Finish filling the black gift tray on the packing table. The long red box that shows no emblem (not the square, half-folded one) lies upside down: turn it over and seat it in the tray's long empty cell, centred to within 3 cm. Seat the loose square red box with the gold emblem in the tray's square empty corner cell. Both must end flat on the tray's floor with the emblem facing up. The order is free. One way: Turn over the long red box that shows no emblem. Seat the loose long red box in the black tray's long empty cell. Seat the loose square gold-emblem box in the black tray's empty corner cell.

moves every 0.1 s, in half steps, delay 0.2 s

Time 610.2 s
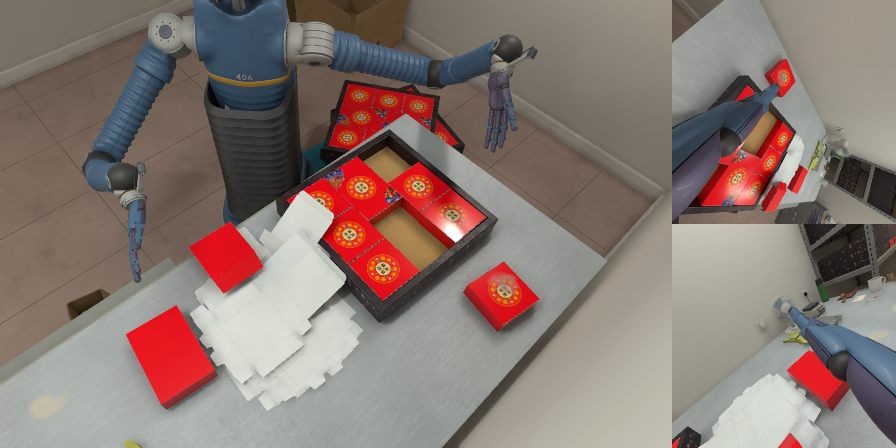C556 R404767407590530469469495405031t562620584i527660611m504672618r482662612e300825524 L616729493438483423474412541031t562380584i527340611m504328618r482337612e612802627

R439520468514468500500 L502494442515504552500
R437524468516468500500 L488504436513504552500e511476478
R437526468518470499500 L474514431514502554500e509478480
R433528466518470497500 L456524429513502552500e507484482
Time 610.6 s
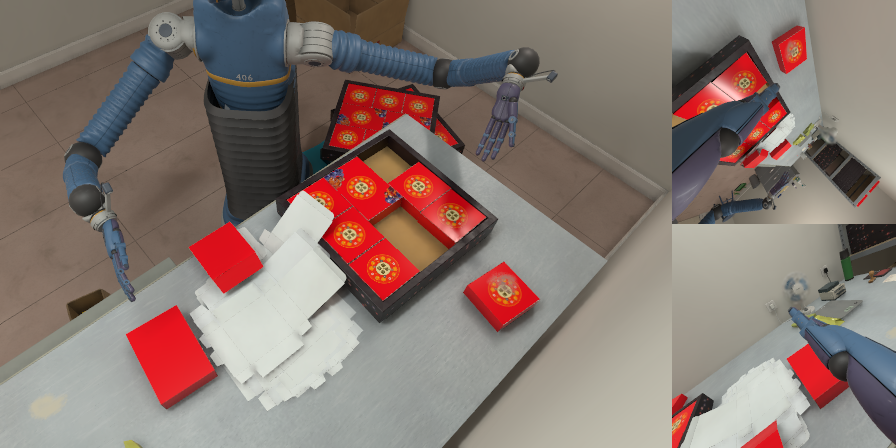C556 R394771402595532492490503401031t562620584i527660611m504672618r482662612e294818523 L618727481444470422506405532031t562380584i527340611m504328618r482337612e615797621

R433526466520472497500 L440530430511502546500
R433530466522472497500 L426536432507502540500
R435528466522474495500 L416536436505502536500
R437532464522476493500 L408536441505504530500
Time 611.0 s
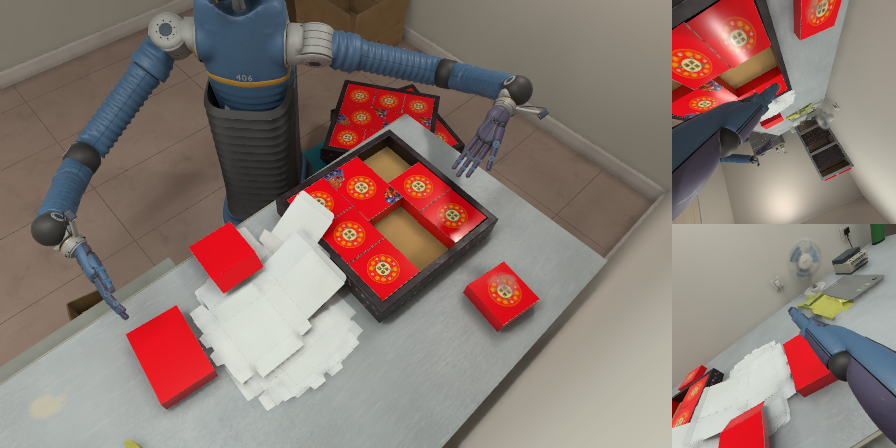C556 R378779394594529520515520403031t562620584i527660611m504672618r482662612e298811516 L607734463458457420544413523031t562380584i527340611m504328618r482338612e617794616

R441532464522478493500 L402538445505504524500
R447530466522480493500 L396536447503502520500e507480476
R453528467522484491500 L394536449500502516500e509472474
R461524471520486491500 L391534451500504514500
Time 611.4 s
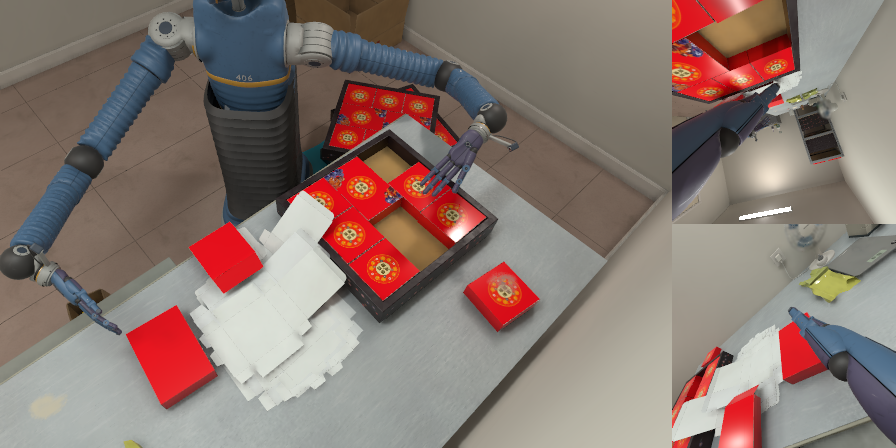C556 R365786387590518540532534412031t562620584i527660611m504672618r482662612e306803506 L587742450466452419561423520031t562380584i527340611m504328618r482338612e618792612

R467522473516490494500 L389532453498504510500
R475524477512492494500 L387530455498502506500
R479522483508494496500 L387528455498502504500
R488516490 L403522465498504502500e508450442
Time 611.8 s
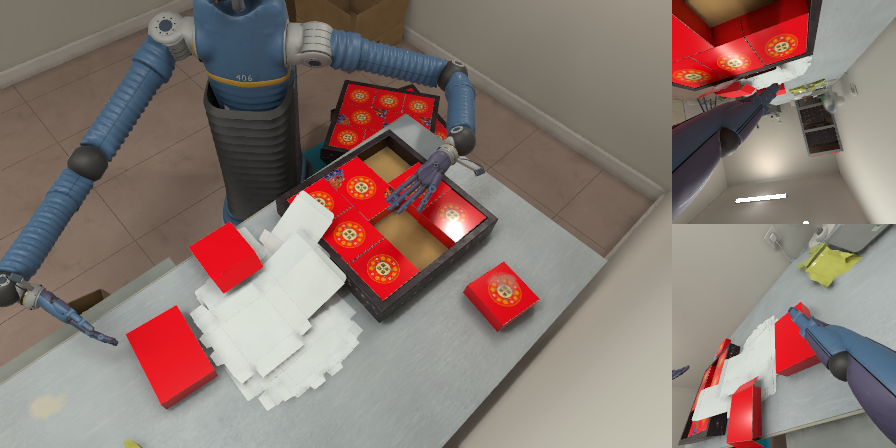C556 R358791381587507549542543420031t562620584i527660611m504672618r482662612e316792496 L565750439469448420568430519031t562380584i527340611m504328617r482338612e620786603

R492508496500500500500 L429512478496504500500e507458458
R498504500500500500500 L446506488e503468464
R498500500 L454504489
R498502500 L456506487
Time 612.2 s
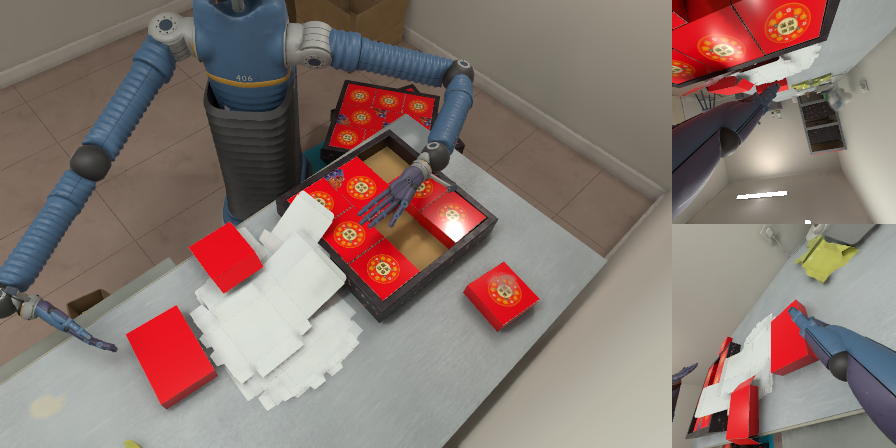C556 R357794379586505550543544421031t562620584i527660611m504672618r482662612e321787493 L549754432469446422570431519031t562380584i527340611m504328617r482337612e621778594

R498502502 L456508487498502498500
R498500502 L458504489e497494466
L460504491e495496464
L462502493498502498500e495508470
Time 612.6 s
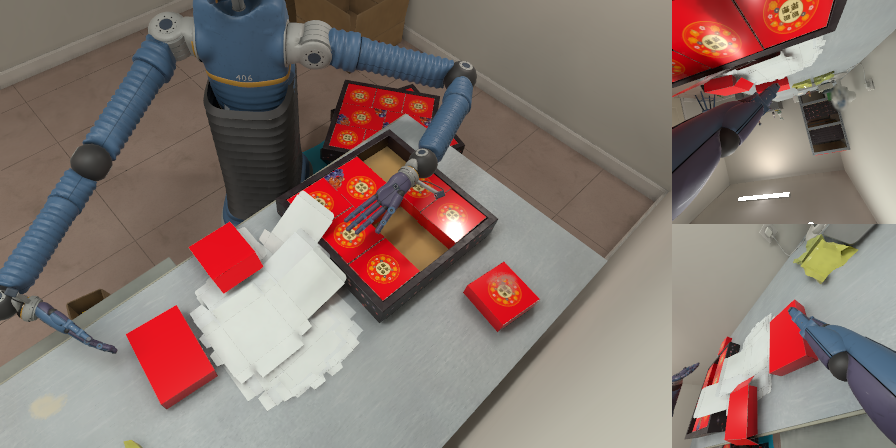C556 R356795378586505550543544421031t562620584i527660611m504672618r482662612e322785492 L540756428468445423570431519031t562380584i527340611m504328617r482337612e621775587

L462504493
L462504491
L458504487498502498500
L450506485498502496500
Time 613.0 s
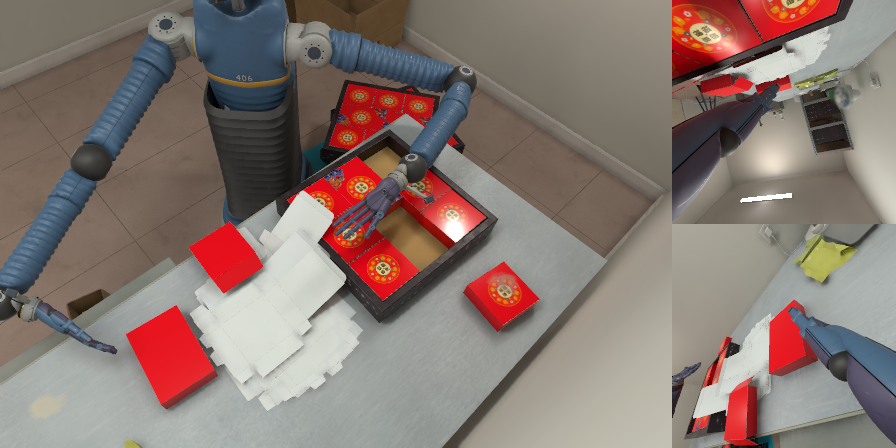C556 R356795378586505550543544421031t562620584i527660611m504672618r482662612e322785492 L532758426467445423570431520031t562380584i527340611m504328617r482337612e620776581

L446508484498502496500
L444506484496502496500
L440508484496502496500
L435508482496502494500
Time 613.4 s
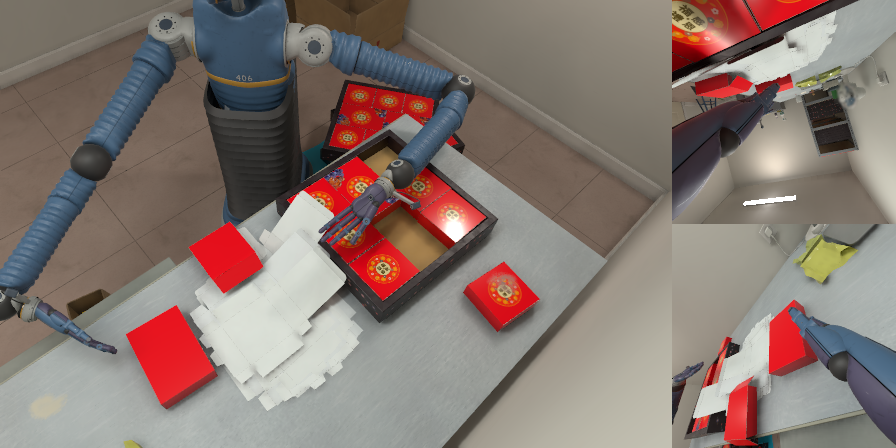C556 R356795378586505550543544421031t562620584i527660611m504672618r482662612e322785492 L521760422464444425568430520031t562380584i527340611m504328617r482337612e617779572

L431508480496502492500
L429506478496502492500
L431506480498504492500
L433506482498504490500
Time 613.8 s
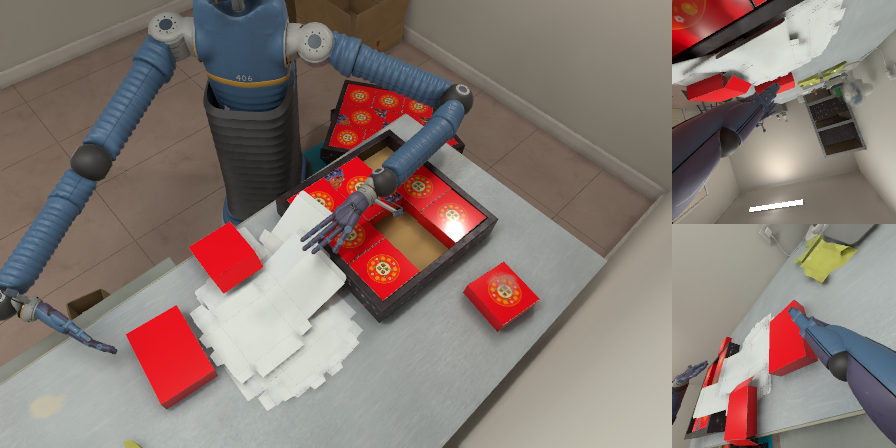C556 R356795378586505550543544421031t562620584i527660611m504672618r482662612e322785492 L507762417461443428565427522031t562380584i527340611m504328617r482337612e614778560

L436506484496502490500
L436504484496502490500
L432506484496504490500
L431506482496504488500
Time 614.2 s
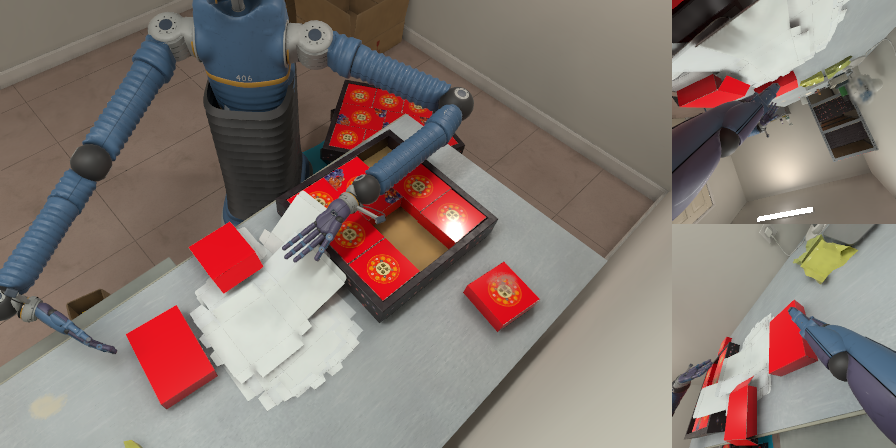C556 R356795378586505550543544421031t562620584i527660611m504672618r482662612e322785492 L493764413456443430561424523031t562380584i527340611m504328617r482337612e610770548

L429506482496502488500
L421504480494502484500
L411506481493504482500
R498496506 L401506477493504478500
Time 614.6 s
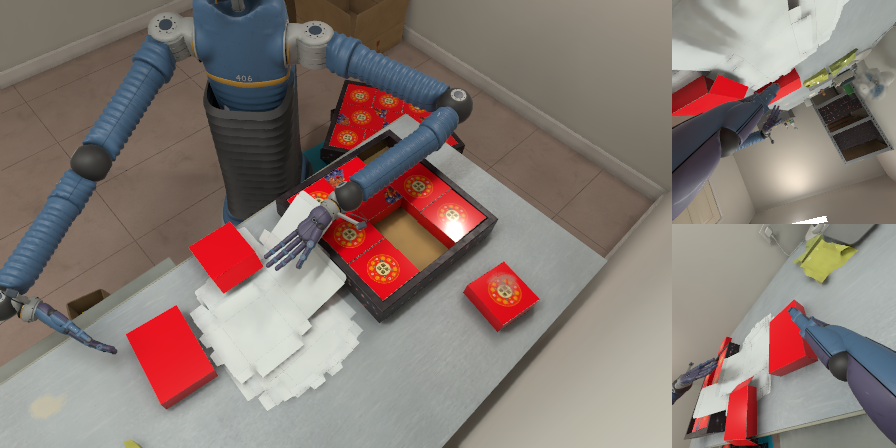C556 R356795378586505550543544421031t562620584i527660611m504672618r482662612e322785492 L478766408449445434554420526031t562380584i527340611m504328617r482337612e603758534

L391508475491504474500
L383506475489506470500
L381510477489506468500
L383510477489506466500
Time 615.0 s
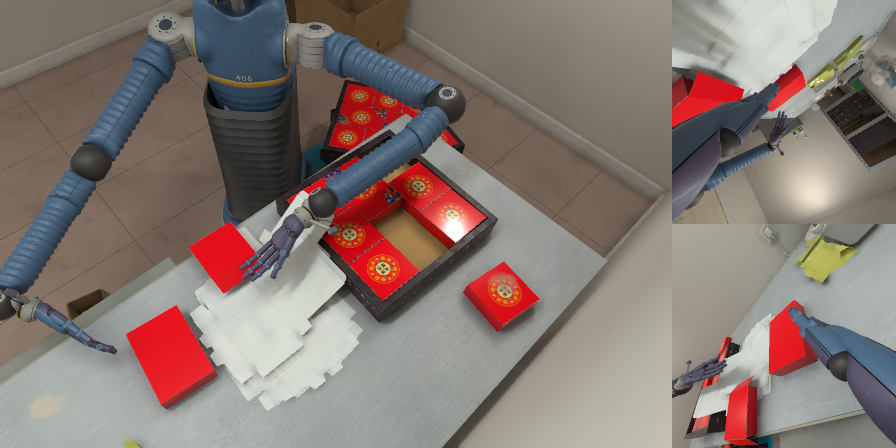C556 R356795378586505550543544421031t562620584i527660611m504672618r482662612e322785492 L455769403437450440540413530031t562380584i527340611m504328617r482337612e588740516

L383512477491506466500
L387514479491504468500
L395516479491502472500
L409516479493502478500
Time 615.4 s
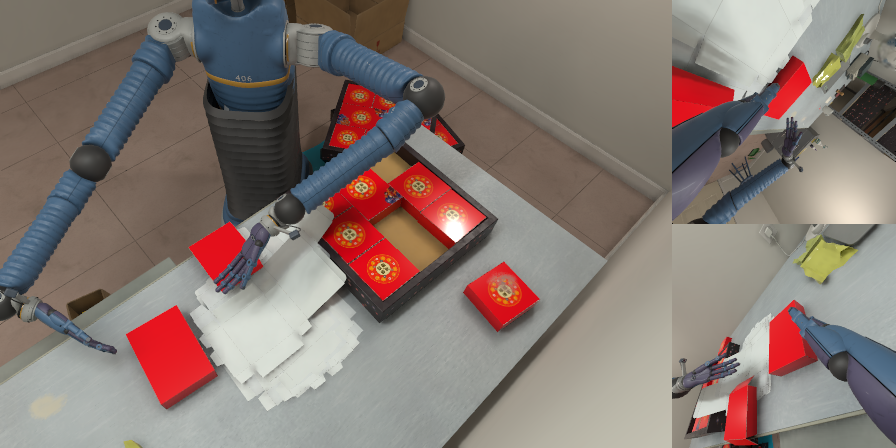C556 R356795378586505550543544421031t562620584i527660611m504672618r482662612e322786492 L430773398424463447520409536031t562380584i527340611m504328617r482337612e563719500

L425516480498502484500
R504494506 L446514484498500490500e417484468
L460508487500500494500
L476506493500500496500
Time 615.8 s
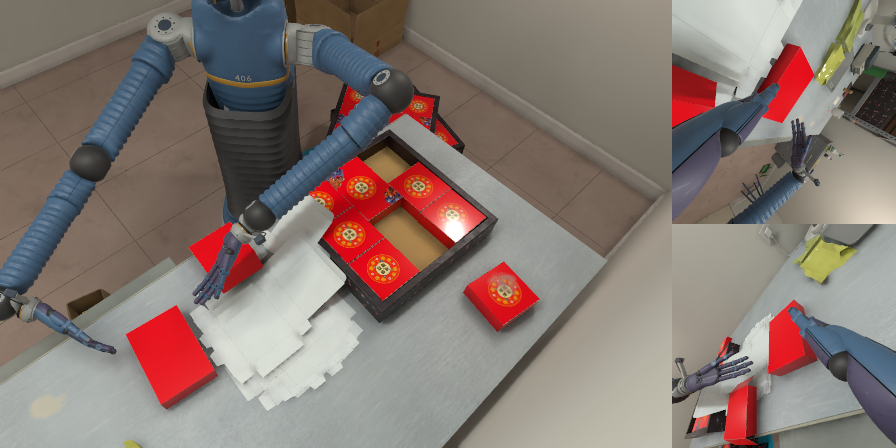C556 R356795378586505550543544421031t562620584i527660611m504672618r482662612e322786492 L413778393419470449509408539031t562380584i527340611m504328617r482337612e542709492

L490500496
hold
hold
hold
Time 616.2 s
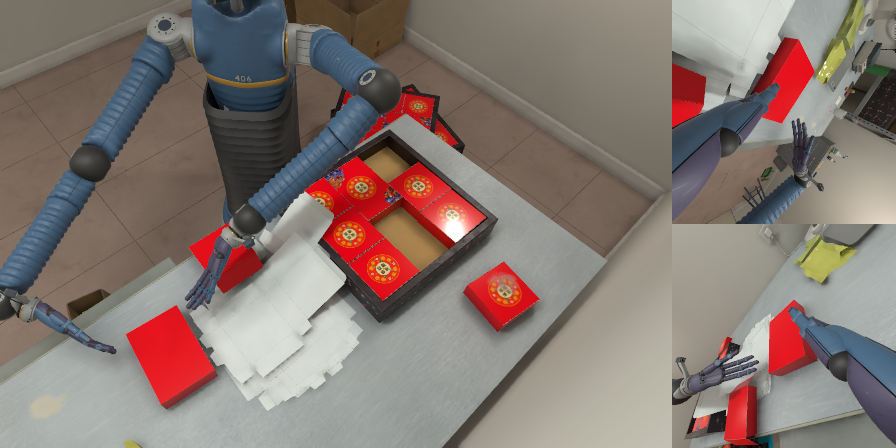C556 R356795378586505550543544421031t562620584i527660611m504672618r482662612e321786493 L409779391419472449508408539031t562380584i527340611m504328617r482337612e537708491

R502496506
hold
L504494504
L504492506
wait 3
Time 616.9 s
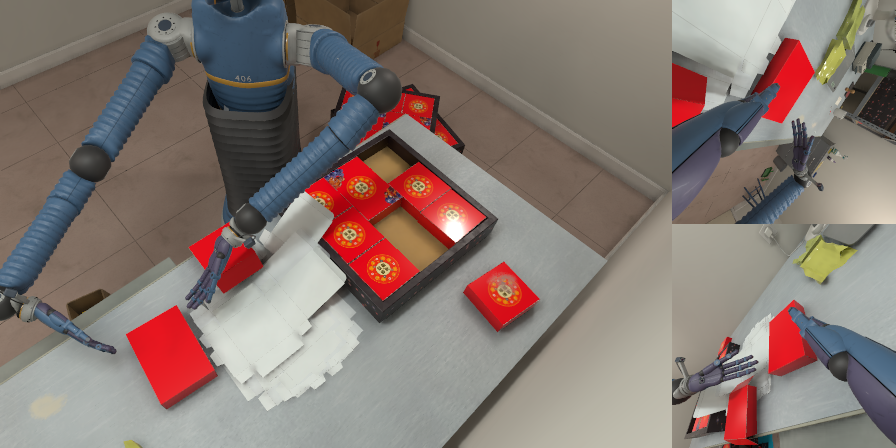C556 R356795378586505550543544421031t562620584i527660611m504672618r482662612e321786492 L410779392419472449508408539031t562380584i527340611m504328617r482337612e537707491

R506512508 L500514502
R508532510 L500532502
R510548512 L500550500
R514550514 L498550496
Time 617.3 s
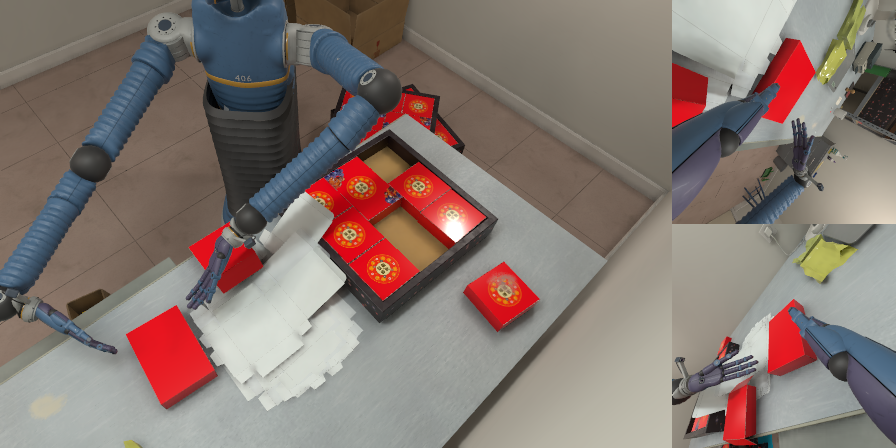C556 R356799379586505550543544421031t562620584i527660611m504672618r482662612e322788493 L410783392419472449507408539031t562380584i527340611m504328617r482337612e537710490

R518544515500500500500 L492546494
R521536517 L486534492
R521520517 L484520492
R517508518 L486508492e478524485
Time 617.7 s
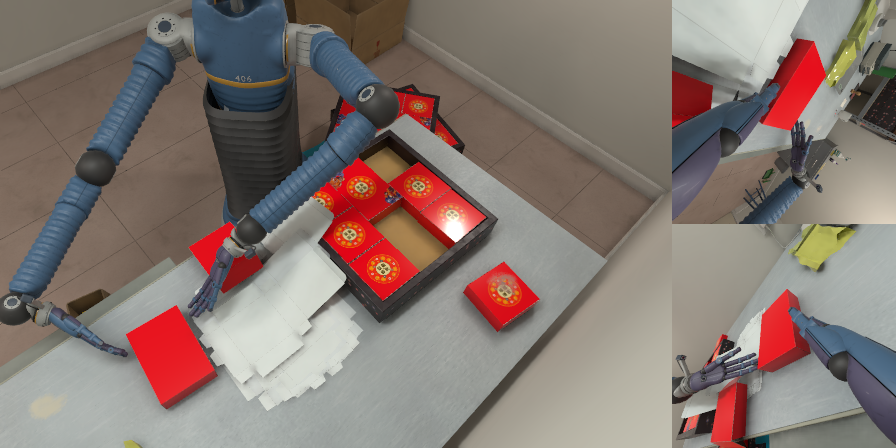C556 R360809381586505550543544421031t562620584i527660611m504672618r482662612e321797496 L408793390419472449508408539031t562380584i527340611m504328617r482337612e536719486

R512498512 L490498494500500502500e484520488
R510494508500498498500 L494496498
R508498508 L498498498498500502500
R508490506502498500500 L498490498
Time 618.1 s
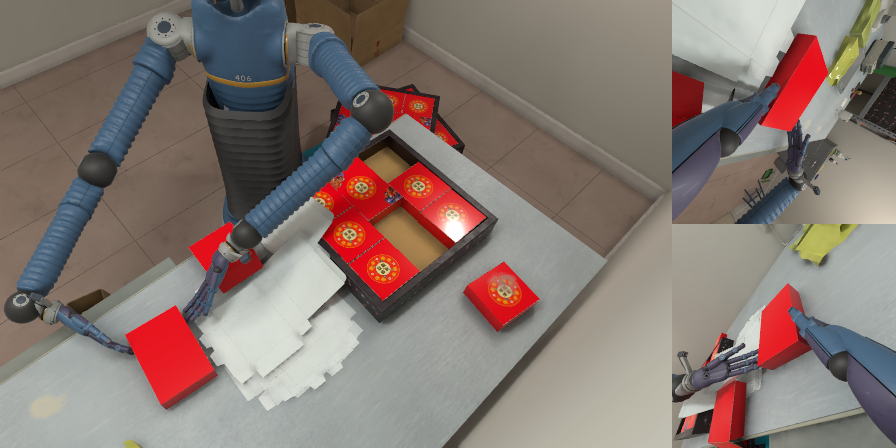C556 R362810383586505551544543421031t562620584i527660611m505672617r482663612e320801498 L405794389419471449508408539031t562380584i527340611m504328617r482337612e533721485

R502480510e504482490 L496480504
R498466514502496500500m499498503e498480496 L492468512498502502500
R489452528502498500500e478496509 L487454526498504502500m500502503
R483446543504500500500m500496505 L483448539498504500500m500503503
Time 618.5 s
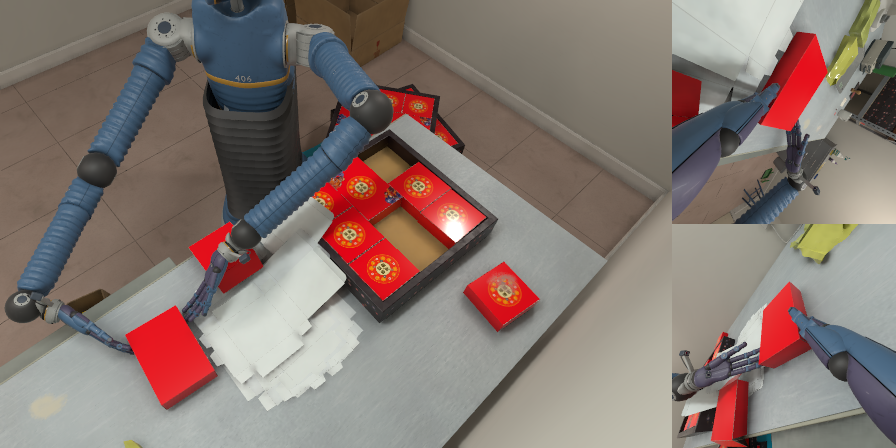C556 R362807384586504551544544422033t562620584i527660611m504675614r482663612e318800499 L404791389419471450509409540032t562380584i527340611m504326615r482337612e533719485

R478438557506504500500m500495506 L477440547496508500500m500503504
R474436565506506500500 L476440553496512500500
R474442571504506498500m500495506 L476442555496512502500m500503504
R474440573504506498500 L476444555496512502500m500503503
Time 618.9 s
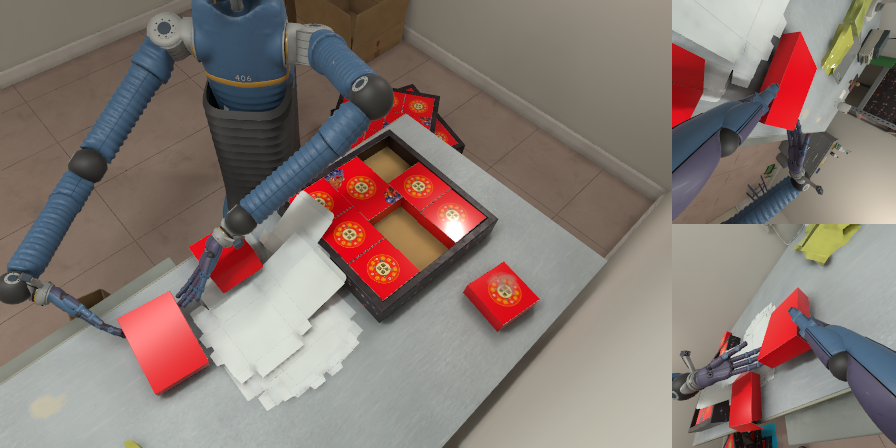C556 R357796394587504548541547422032t562620584i527660611m504674616r482663612e304807509 L400781398416471454509409540032t562380584i527340611m504326616r482337612e533709489

R474442573506506498500m501495506 L476444557496514502500
R474440573506508498500e442510554 L476442557496514502500m500503503
R476440571504508498500e444504554 L476440553496514502500m500504504
R476436569504506498500m501496504 L475438551496516502500
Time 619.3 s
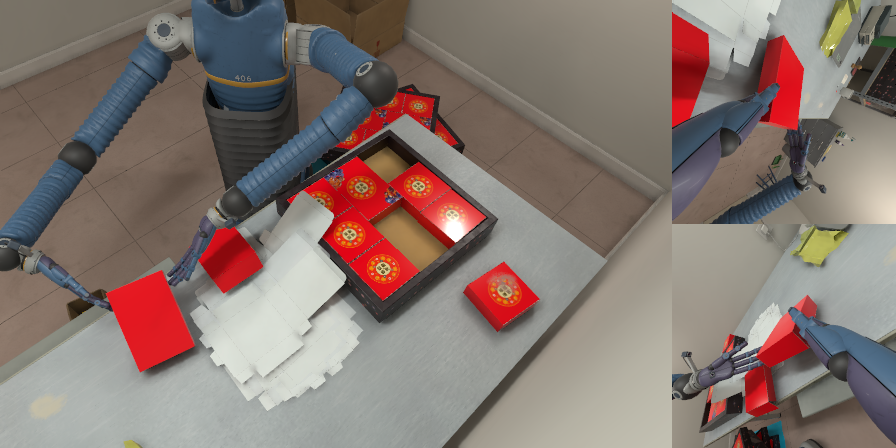C556 R351784409591502542536550421032t562620584i527660611m504673617r482663612e289812523 L395770410412471462512409540032t562380584i527340611m504327616r482337612e535702493

R480434561506506498500 L479434545496514502500m500504505
R485434550506504500500m501496504 L485436536496512502500
R493442528508502500500m501495505 L491442520500510504500e514504504
R502450506510500502500 L500458500506506508500e516516498
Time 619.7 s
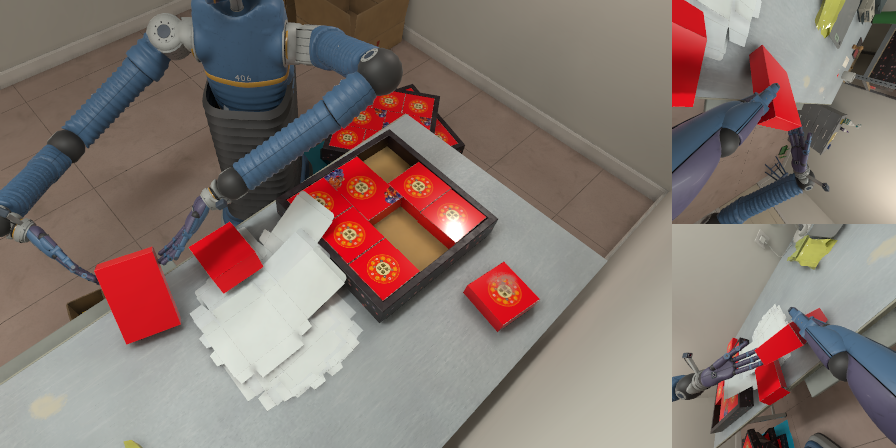C556 R346771421593502536530552420031t562620584i527660611m504673617r482663612e278810533 L390758419409471470515410540031t562380584i527340611m504328618r482337612e538696497

R510462486518498503500 L507472480514502510500e524546485
R515466474526496507500 L513482468522502513500e537574477
R521468465532496509500 L517490457528502515500
R521466461534496511500m500495506 L521492451533500517500
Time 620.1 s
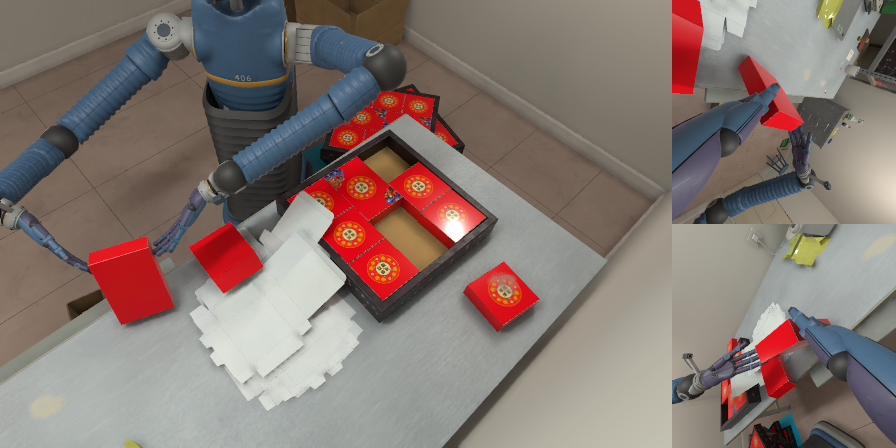C556 R346763419594501535527563427031t562620584i527660611m505672617r482663612e278802529 L391752416410470469520407529031t562380584i527340611m504328618r482337612e542699497

R523468459534498513500 L521496451535500517500m500503503
R523472459532498511500 L519498453533500517500
R521476463528498509500 L517500461526500515500
R517484467524498507500 L515502466520500513500e509592476
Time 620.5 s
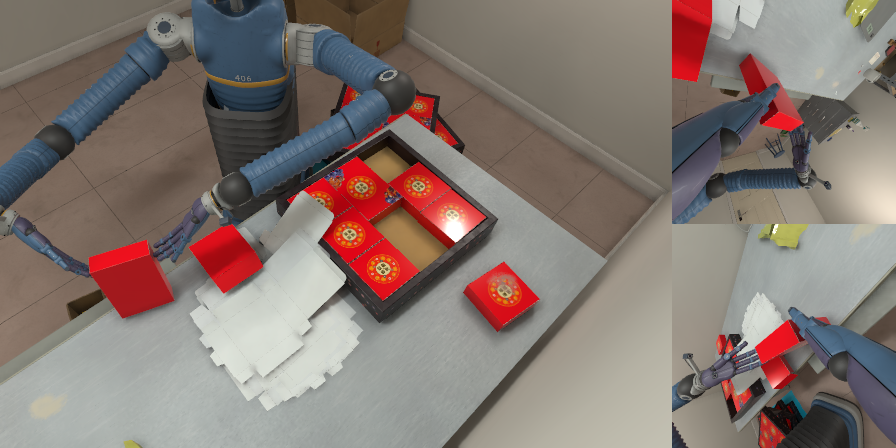C556 R350757411594501535520581445031t562620584i527660611m504672617r482663612e284790517 L395752406413471461529405505031t562380584i527340611m504328617r482337612e549716493

R519494469516496504500 L513506468512500510500e505586478
R521504465508498502500m500496505 L515510464506500508500e499574480
R525506455 L519506455
R526500447500498498500 L520500445498498504500m500503503
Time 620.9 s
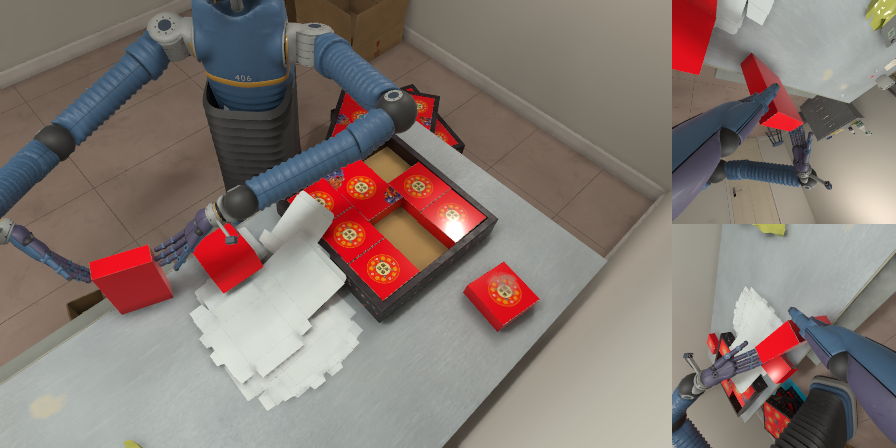C556 R353757403593501536516588455031t562620584i527660611m505672618r482663612e291783509 L399755398414471458534406494031t562380584i527340611m504328618r482337612e551728490

R534504441492498494500m498497503 L520496437492498498500
R536512439486498492500 L518496435486500494500m501501501e473550477
R534524443480500491500m498497502 L514500436482500491500e471554477
R532532445476500491500 L514510438480498489500e469546479
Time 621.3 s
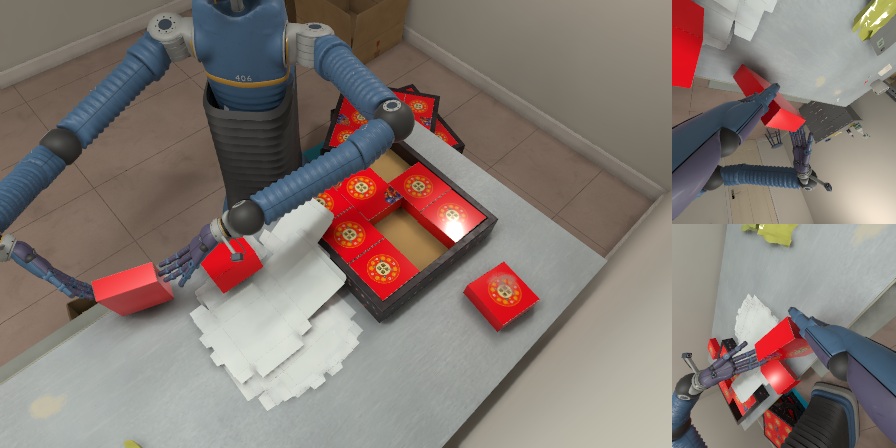C556 R358758391593502536517585450031t562620584i527660611m505671619r482663612e301779501 L403755385413473460531405498030t562380584i527340611m504329618r482337612e548734488

R531542449474502491500m499497503 L512516442480498489500
R533550451474502491500 L512526446480498489500m500502503
R531566453476502491500 L511540450480498487500
R529572457476502489500m501497504 L509548454480498487500
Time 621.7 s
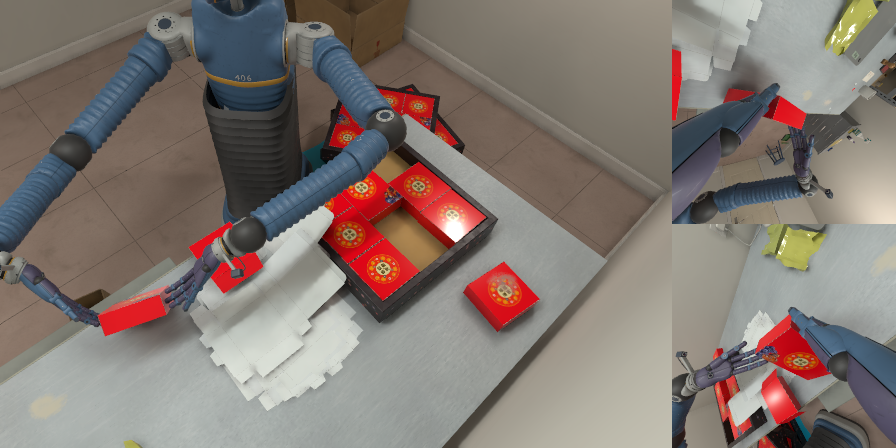C556 R363767379594504534520573435031t562620584i527660611m503672617r482663612e309782497 L406759373410477463520403511031t562380584i527340611m504328617r482337612e543739485

R525580463476502491500 L505554460480498487500
R525586467476502491500e548528483 L503562466480498487500m500503503
R521590473476500491500 L501568474482498489500
R519592479476500491500 L497570482482498489500e470540485
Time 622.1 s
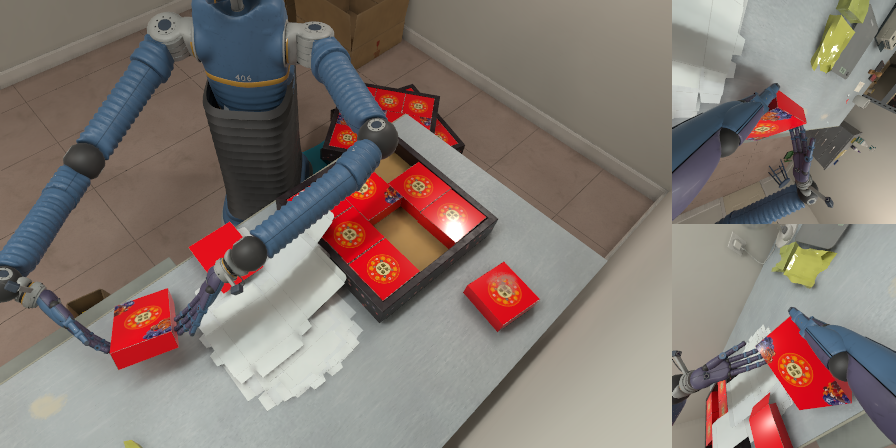C556 R368784370595504531523559422032t562620584i527660611m504673617r482663612e317789495 L407772364408484465508403524031t562380584i527340611m504327617r482337612e538744482

R518584487480502493500 L496562488484496490500m500503504e472526489
R514572496484502494500m501496505 L496554494488498492500
R510554498488500494500 L496542498490498496500m500504505
R510544500492498496500m501496504 L496536500494498498500m500503503
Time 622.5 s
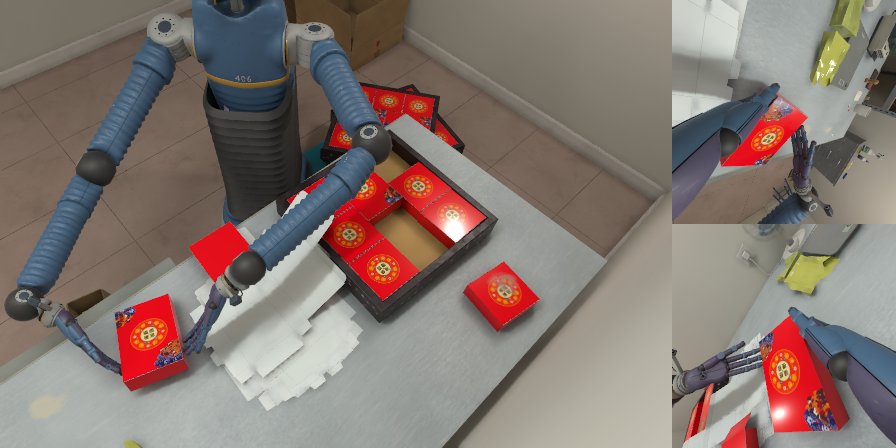C556 R370801366596505529524545414031t562620584i527660611m504673617r482663612e322797496 L407786360407488466499406534032t562380584i527340611m504327617r482337612e534747480

R510532500m501495504 L498526500496500500500m500504504
R508522502m501495504 L498518500m500503503
R508512504 L498508502498500502500m500504504
Rm500495505 Lm500504504
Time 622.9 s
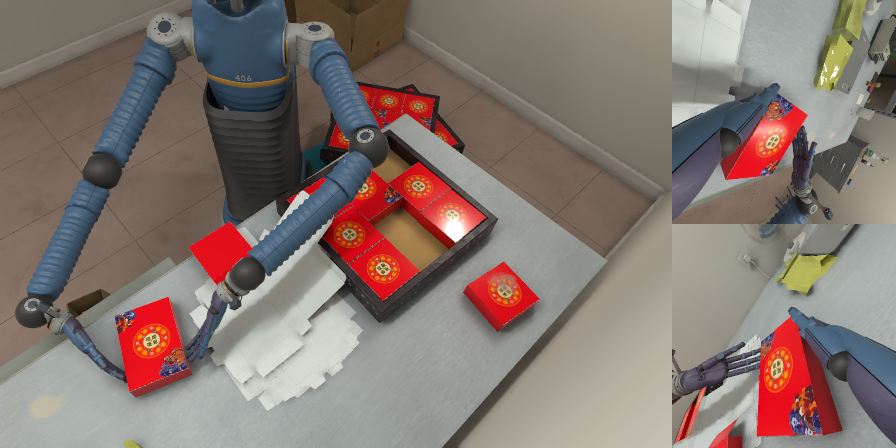C556 R370809365596504528524542412031t562620584i527660611m505672617r482663612e326798495 L407793360407489465497407537031t562380584i527340611m504327617r482337612e533750480

Rm499497504
hold
Rm498496505 L498496502
R502498506500498498500 L500496502
R500498504500500500500 L502496504500500500500
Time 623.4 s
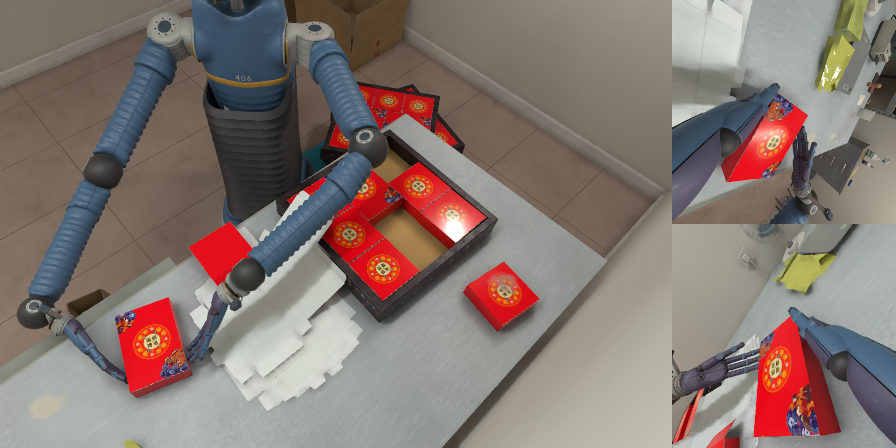C556 R371810365596504528524542412031t562620584i527660611m506672617r482663612e326798495 L407794360407489465497407537031t562380584i527340611m504328618r482337612e533750480

R496498504 L506494508m500503504
R492496504m498498502 L508492510m500502503
R488490506504498502500 L510494516m500501502
R486482508510500504500m500503497 L509492522502502500500m500498498
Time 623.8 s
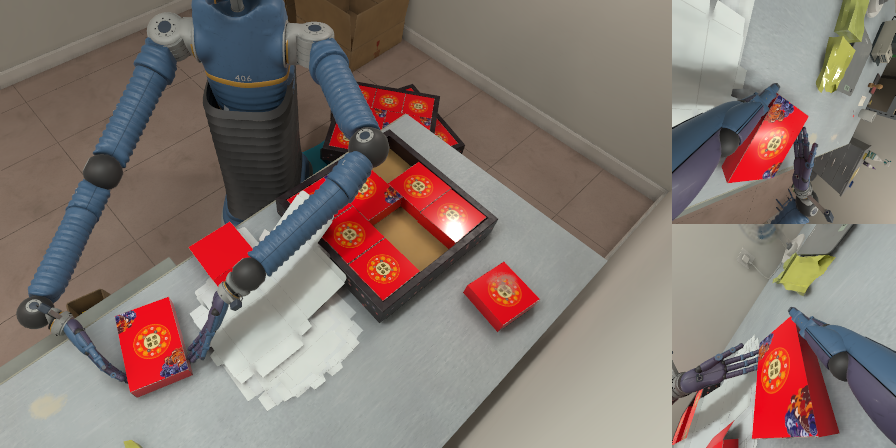C556 R370810365596505527523541412029t562620584i527660611m504669621r482663612e326798495 L408794360407490465496407537030t562380584i527340611m504330620r482337612e534749480

R484472512516500506500m501504496 L505486526504504500500m500497496
R484466516520500507500 L501486528504504500500
R489460520526500511500 L493486534504504500500
R491458524530500513500 L487482540506504500500m500499499
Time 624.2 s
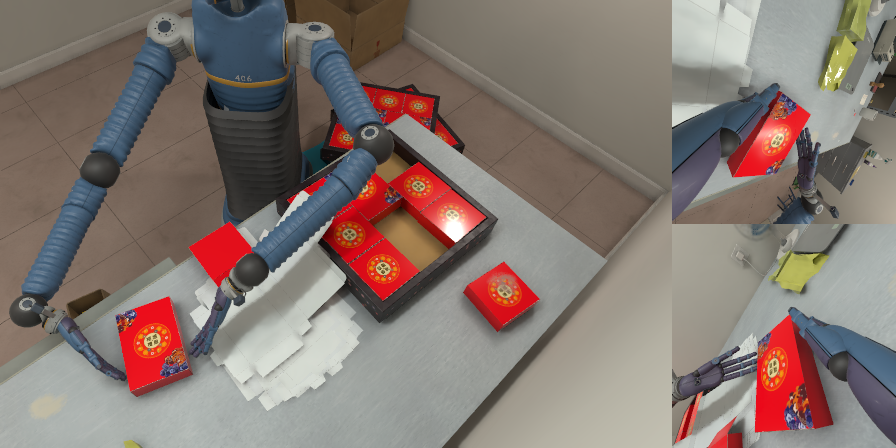C556 R366807366596505528522550416031t562620584i527660611m504672618r482663612e322795495 L409792364406491466497406535030t562380584i527340611m504329619r482337612e538747482

R493456524528500513500 L483480539506504498500e496484500
R499460522526498511500 L483482535506506498500e492488498
R500468514524498509500 L485486524506506500500e490502496
R506474506520500507500 L488488516504504500500e490512494
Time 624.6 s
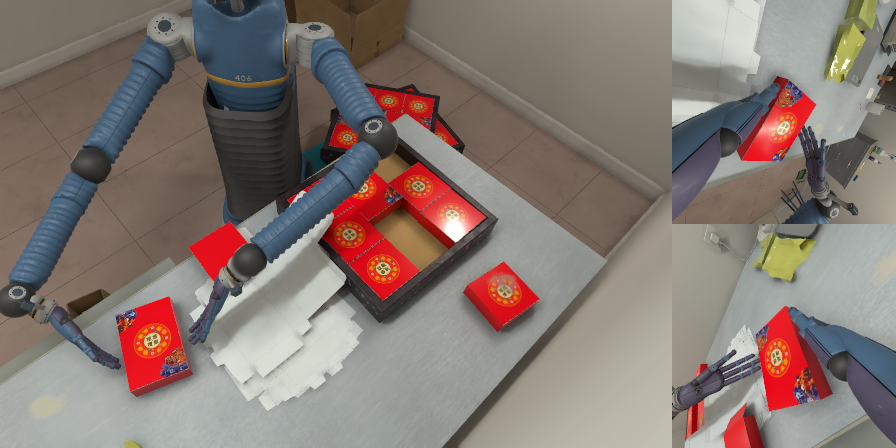C556 R364799370595507529517568429031t562620584i527660611m504672618r482663612e317791496 L406790372406493468497405531031t562380584i527340611m504328617r482337612e539740483

R508480504516500508500 L492492508
R508488502512500506500 L494496506502502500500
L496492502
hold
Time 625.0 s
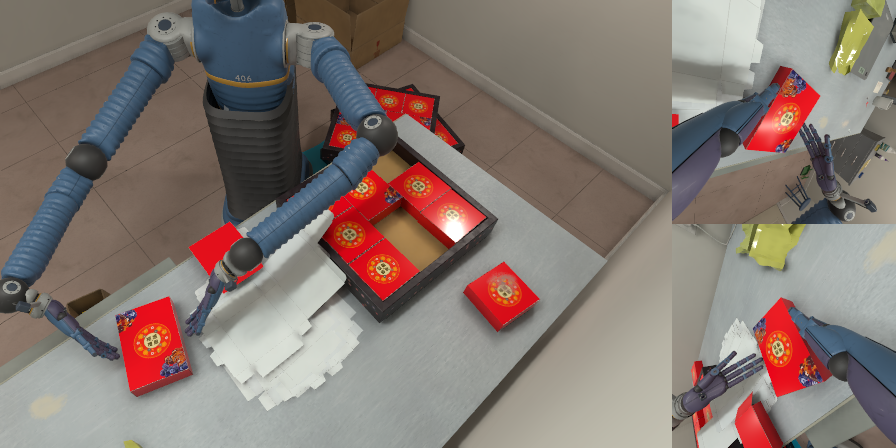C556 R365795371595508531513579439031t562620584i527660611m504672618r482663612e319785493 L403789375405494470497404528031t562380584i527340611m504328617r482337612e538740482

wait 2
R502494504
hold
R502494506
R504492508
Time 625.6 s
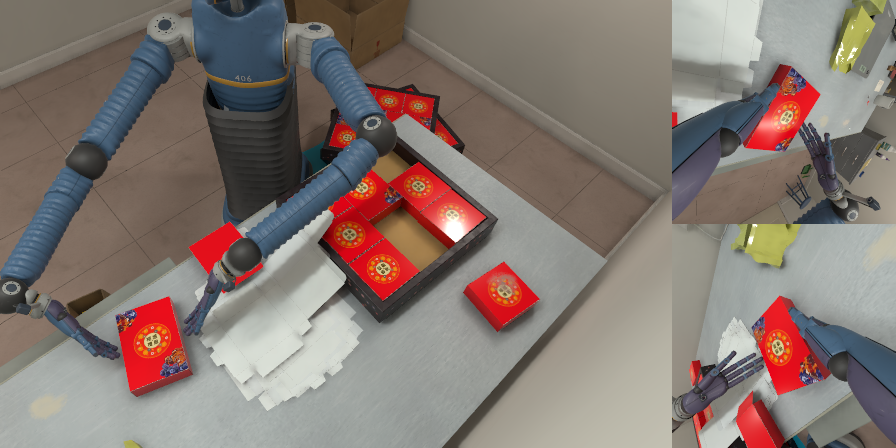C556 R365794371595508531512579440031t562620584i527660611m504672618r482663612e319785493 L403788375405494471498404528031t562380584i527340611m504328617r482337612e538740482

hold
R502492504
hold
hold
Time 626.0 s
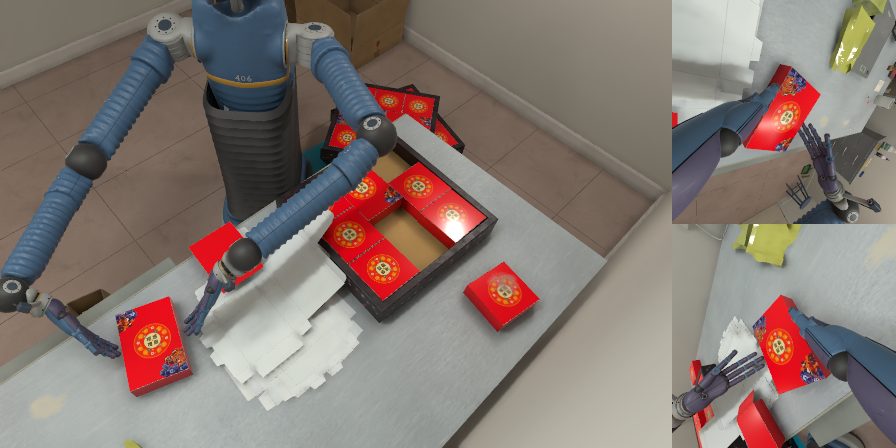C556 R366794371595509531512579440031t562620584i527660611m504672618r482663612e318785494 L403788375405494471498404528031t562380584i527340611m504328617r482337612e538740482

R504496506500496500500 L490496504500498500500
R508498508500494500500 L478498505500496500500
R510496510 L480496503500496500500
R508498508500498498500 L490496500
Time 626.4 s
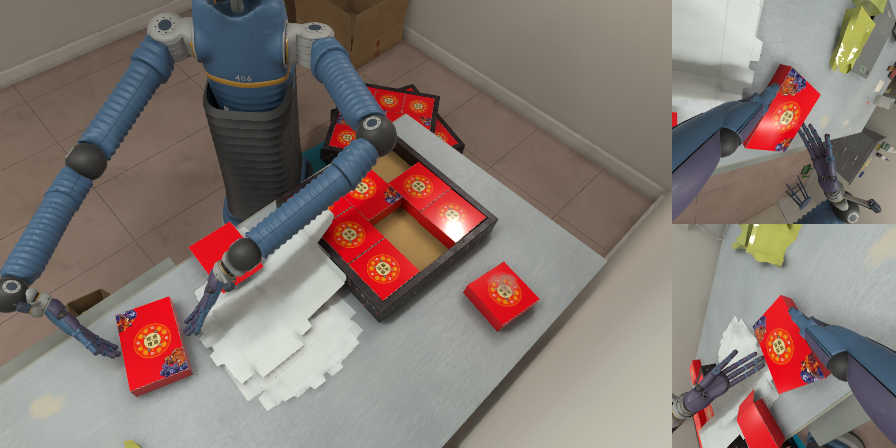C556 R366794372594508532513579441031t562620584i527660611m504672618r482663612e319784493 L401789375405494470497404528031t562380584i527340611m504328617r482337612e536738482

R508496506 L494494500498500502500
R510494506 L494494500498500504500
R508488506 L498488500
R506476504502498498500m500497503 L498476502m500502503
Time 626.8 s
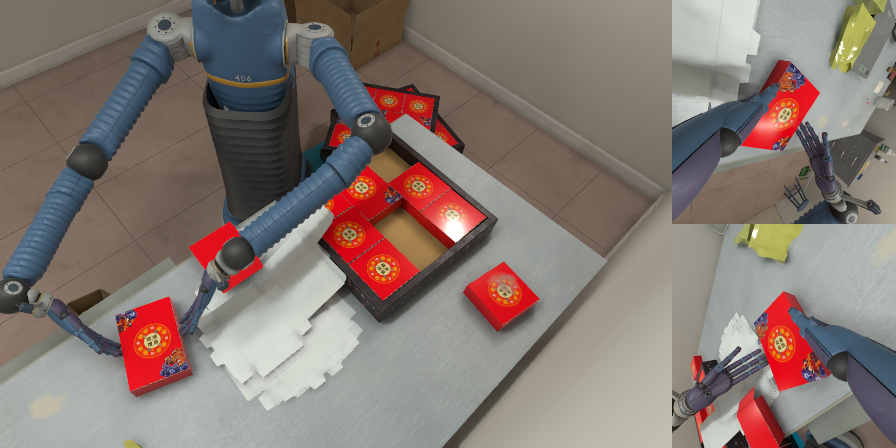C556 R367794373594508533515579441032t562620584i527660611m504674615r482663612e319786493 L399789374405493469497404528032t562380584i527340611m504326616r482337612e534738481

R506458506m500496504e516468486 L500458504m501503504
R508446508m500496505 L502446506
R508448508 L502446506m501503504
R510460506m500495506 L502456506m500504504
